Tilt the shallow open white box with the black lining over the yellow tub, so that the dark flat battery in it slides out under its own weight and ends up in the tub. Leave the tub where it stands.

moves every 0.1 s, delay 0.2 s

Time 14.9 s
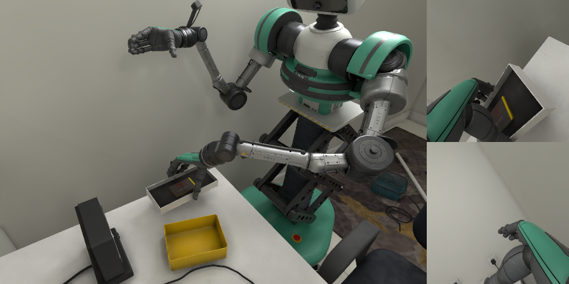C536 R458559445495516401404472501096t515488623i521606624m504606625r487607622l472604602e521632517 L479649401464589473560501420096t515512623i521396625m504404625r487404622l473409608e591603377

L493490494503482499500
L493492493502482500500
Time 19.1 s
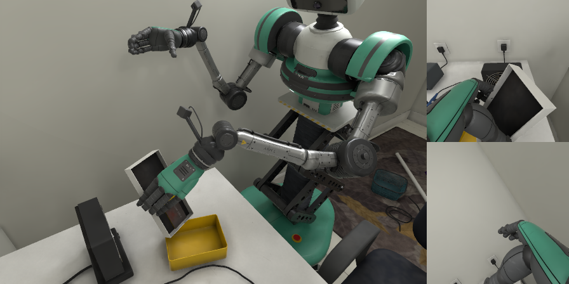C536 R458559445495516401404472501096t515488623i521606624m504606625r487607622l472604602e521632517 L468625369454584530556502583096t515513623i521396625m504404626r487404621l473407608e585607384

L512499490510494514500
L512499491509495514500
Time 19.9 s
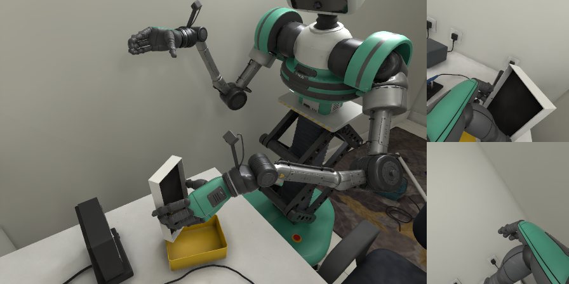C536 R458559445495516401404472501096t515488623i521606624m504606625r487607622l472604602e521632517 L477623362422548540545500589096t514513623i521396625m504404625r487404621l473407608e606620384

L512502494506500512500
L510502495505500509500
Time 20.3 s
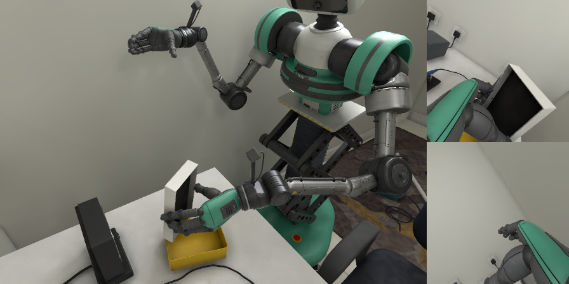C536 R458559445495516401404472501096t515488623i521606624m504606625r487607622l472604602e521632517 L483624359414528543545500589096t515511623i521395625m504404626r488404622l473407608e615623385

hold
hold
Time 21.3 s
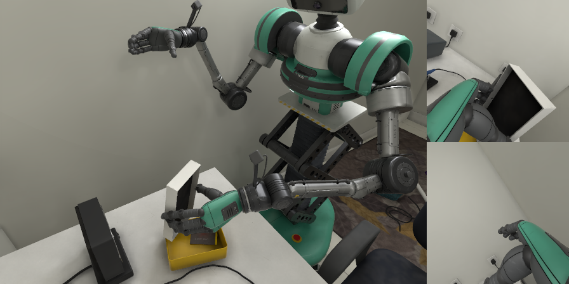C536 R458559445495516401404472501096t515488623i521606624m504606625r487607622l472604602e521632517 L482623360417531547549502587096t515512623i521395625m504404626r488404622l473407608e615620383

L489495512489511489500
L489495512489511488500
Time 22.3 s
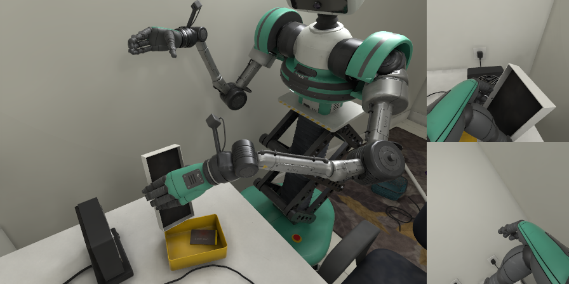C536 R458559445495516401404472501096t515488623i521606624m504606625r487607622l472604602e521632517 L472622373458576550582508556096t516512623i521395625m504404626r487404622l473407608e596604376

L499503512486514499500
L500503512486514500500t498484504r500502500
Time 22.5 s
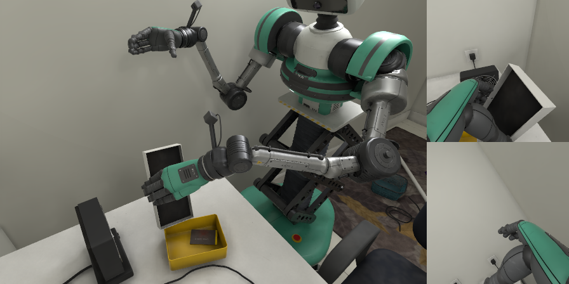C536 R458559445495516401404472501096t515488623i521606624m504606625r487607622l472604602e521632517 L472623375465582546588511547096t516512623i521395625m504404626r487404622l473407608e593603376

L500505513487514500500
L501505512488514500500
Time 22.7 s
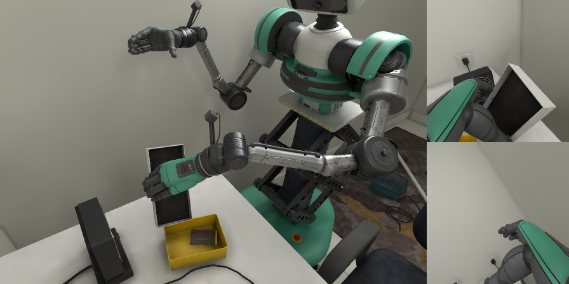C536 R458559445495516401404472501096t515488623i521606624m504606625r487607622l472604602e521632517 L472624378471587540592515536096t516512623i521395625m504404626r487404622l473407608e592602377

L501505512488514501500
L502505512487514502500e499496499
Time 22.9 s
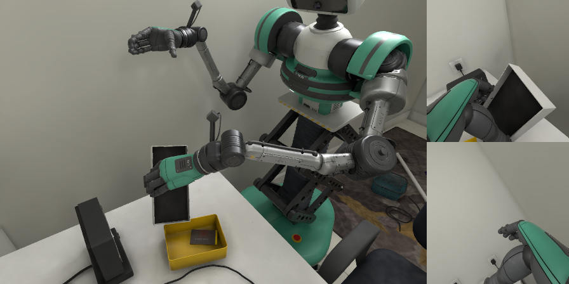C536 R458559445495516401404472501096t515488623i521606624m504606625r487607622l472604602e521632517 L472626380475590535595517524096t514513623i521395625m504404626r487404622l473407608e591602377

L503505512487514502500
L504506511488514502500
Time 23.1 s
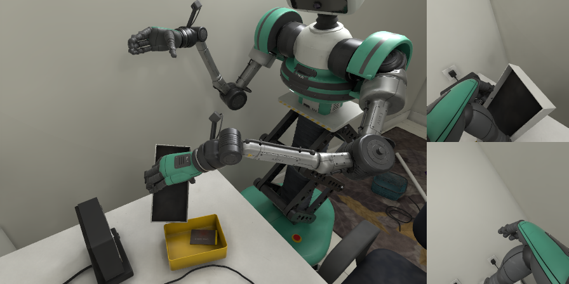C536 R458559445495516401404472501096t515488623i521606624m504606625r487607622l472604602e521632517 L472627383477593529597520512096t514512623i521395625m504404626r487404622l473407608e590601377

L504507511488515502500
L504507511488515502500
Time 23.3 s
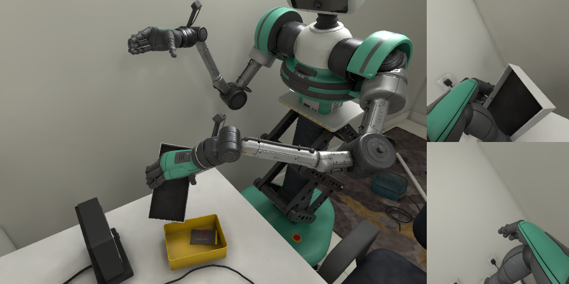C536 R458559445495516401404472501096t515488623i521606624m504606625r487607622l472604602e521632517 L473628385479595521598522500096t514512623i521395625m504404626r487404622l473407608e590600377

L504507512488514503500
L505507512488514503500t501483504
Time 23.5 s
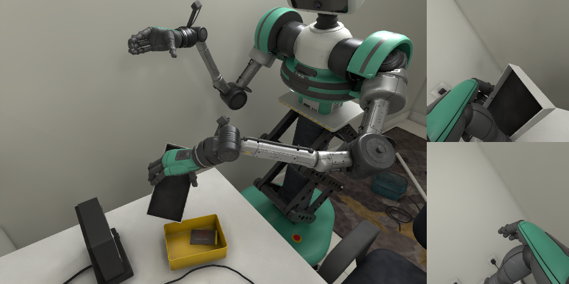C536 R458559445495516401404472501096t515488623i521606624m504606625r487607622l472604602e521632517 L474630387480597515597522487096t514512623i521395625m504404626r487404622l473407608e590601377

L505507511488514503500
L504508511488515502500
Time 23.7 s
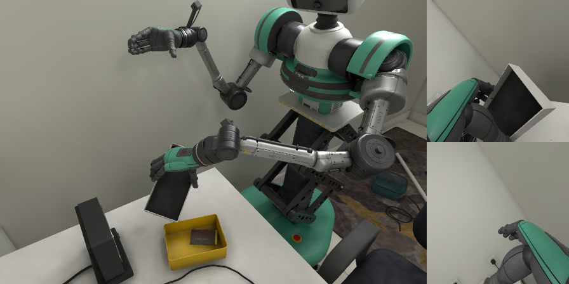C536 R458559445495516401404472501096t515488623i521606624m504606625r487607622l472604602e521632517 L475632389479597508594523475096t514512623i521395625m504404626r487404622l473407608e590601377

L504509511488515502500
L504508512488514503500
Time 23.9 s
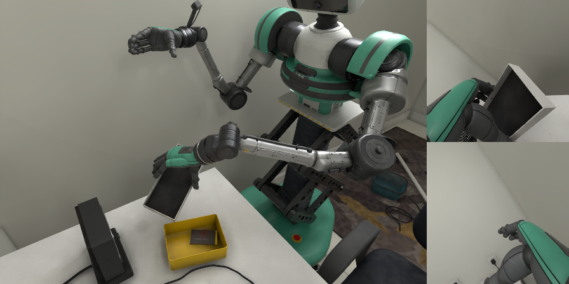C536 R458559445495516401404472501096t515488623i521606624m504606625r487607622l472604602e521632517 L476633391477597502590522463096t515512623i521395625m504404626r487404622l473407608e590601377

L505509511488514503500
L505510511489514503500
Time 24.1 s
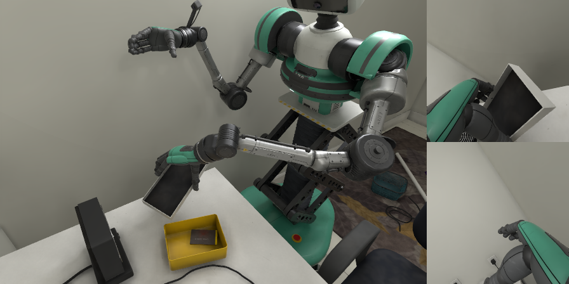C536 R458559445495516401404472501096t515488623i521606624m504606625r487607622l472604602e521632517 L476635394476597495585519451096t515511623i521395625m504404626r487404622l473407608e590602377

L505511511489515503500
L505513511488515502500
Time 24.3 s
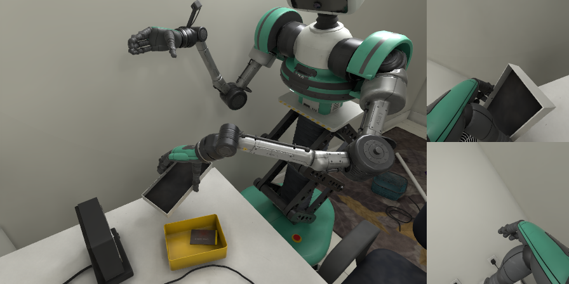C536 R458559445495516401404472501096t515488623i521606624m504606625r487607622l472604602e521632517 L477637396473596489579516441096t516511623i521395625m504404626r487404622l473407608e590602378

L505514511488514502500t499485504r500503500
L505517511489513503500
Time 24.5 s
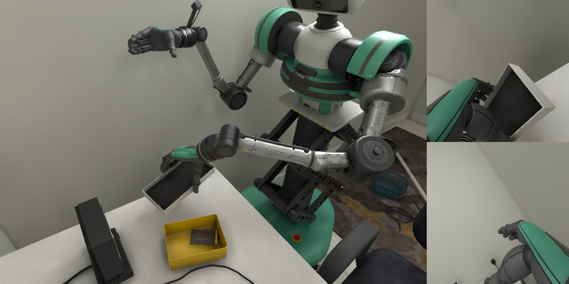C536 R458559445495516401404472501096t515488623i521606624m504606625r487607622l472604602e521632517 L478640398470594484571512431096t516511623i521395625m504404626r487404622l473407608e591603378

L504519509490512503500
L503522505493508501500
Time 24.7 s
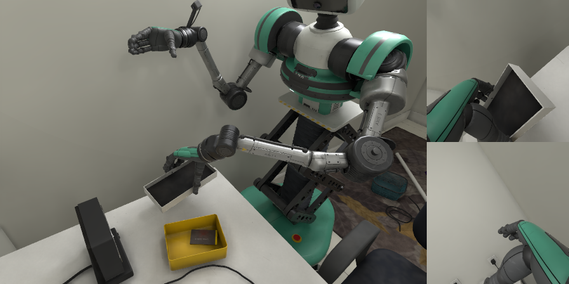C536 R458559445495516401404472501096t515488623i521606624m504606625r487607622l472604602e521632517 L479643400466592479563506423096t515512623i521395625m504404626r487404622l473407608e591603378

L501524503497504500500
L501525501499502500500e501506503
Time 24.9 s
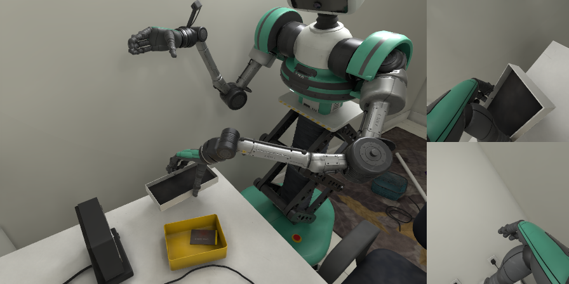C536 R458559445495516401404472501096t515488623i521606624m504606625r487607622l472604602e521632517 L479648402463590476557501418096t515512623i521395625m504404626r487404622l473407608e591605379

L501525501e501506503
L500521500
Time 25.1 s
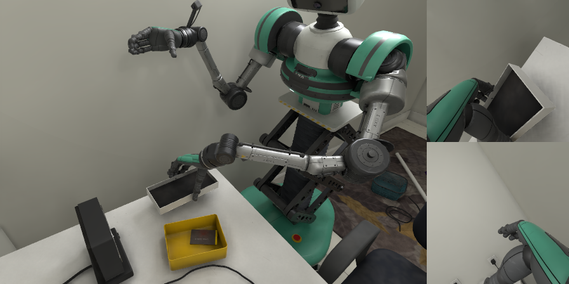C536 R458559445495516401404472501096t515488623i521606624m504606625r487607622l472604602e521632517 L480653402463589475555500416096t515512623i521395625m504404626r487404622l473407608e591606380

L500517501
L500510500
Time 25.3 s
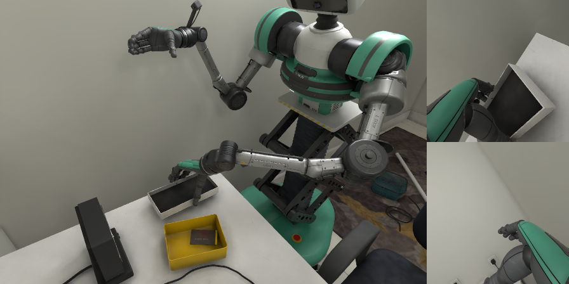C536 R458559445495516401404472501096t515488623i521606624m504606625r487607622l472604602e521632517 L480659402462589475554500416096t515512623i521395625m504404626r487404622l473407608e591607380

hold
hold
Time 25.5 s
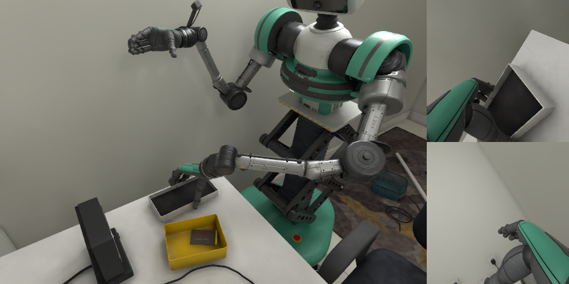C536 R458559445495516401404472501096t515488623i521606624m504606625r487607622l472604602e521632517 L480662402462589475554500416096t515512623i521395625m504404626r487404622l473407608e591609381

hold
Lt499488503i500504501m500505500l500499500
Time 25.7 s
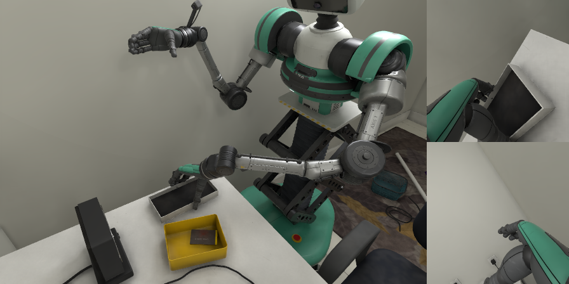C536 R458559445495516401404472501096t515488623i521606624m504606625r487607622l472604602e521632517 L480662402463589475555500416096t515512623i521395625m504404626r487404622l473407608e591609382

L500501499500500501500t500496501i500501500m500502500r500501500
Lt500501500i500499500m500499500r500499500
Lt501501500m500498500r500498500l500499500
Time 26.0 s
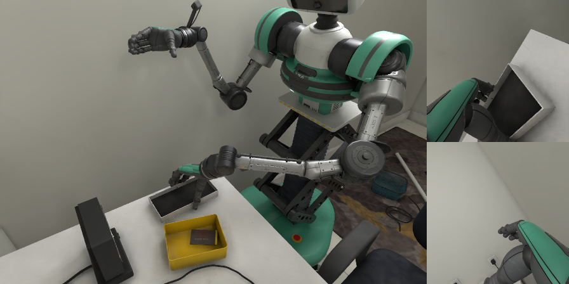C536 R458559445495516401404472501096t515488623i521606624m504606625r487607622l472604602e521632517 L480662402463589475555499416096t514513623i521395624m504404626r487404622l473406608e591609382

Lt501500499i500497499m500497500r500497500l500498499
Lt501500499i500497498m500497500r500497500l500498499
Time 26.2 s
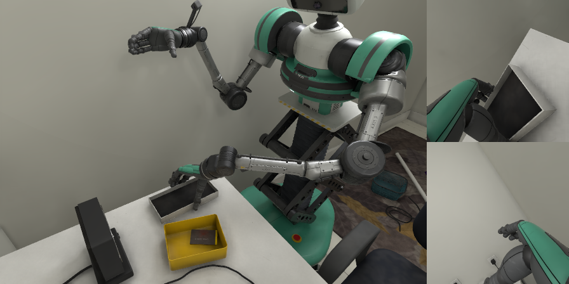C536 R458559445495516401404472501096t515488623i521606624m504606625r487607622l472604602e521632517 L480662402462589475555500416096t514515622i521395624m504404626r487404622l473406607e591609382

Lt501502498i500494497m500493500r500493500l500494497
L500500501t502502498i500494496m500488498r500488498l500493497
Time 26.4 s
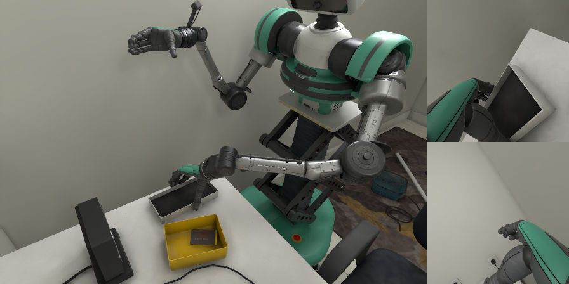C536 R458559445495516401404472501096t515488623i521606624m504606625r487607622l472604602e521632517 L480662402462589475555500416096t514519620i521393624m504402626r487402622l473406608e591609381

Lt502502497i500493495r500489497l499486493
Lt502503498i501493495
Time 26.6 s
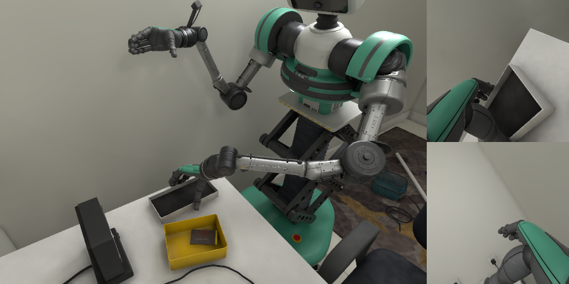C536 R458559445495516401404472501096t515488623i521606624m504606625r487607622l472604602e521632517 L480662402462589475555500416096t514520619i521392623m504398626r487398622l473405607e591609381

Lt501504498i500499499m500498499l499493496
Lt501505497i500502501
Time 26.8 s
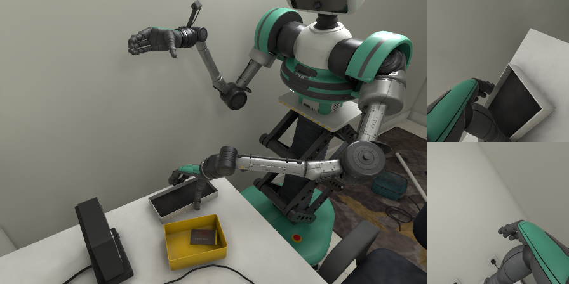C536 R458559445495516401404472501096t515488623i521606624m504606625r487607622l472604602e521632517 L480662402462589475555500416096t514523616i521388622m504391624r487390620l473397603e591609381

Lt500504497l499497498
Lt500495502
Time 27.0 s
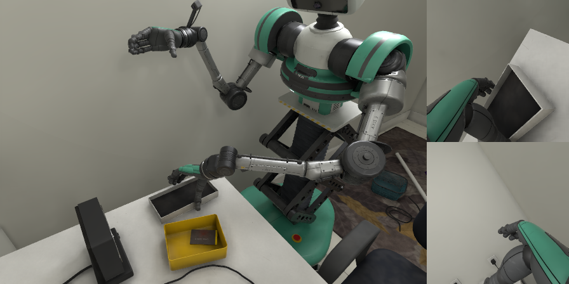C536 R458559445495516401404472501096t515488623i521606624m504606625r487607622l472604602e521632517 L480662402462589475555500416096t515524617i521387620m504390624r487389619l472394601e591609381

Lt496490506
Lt500490506
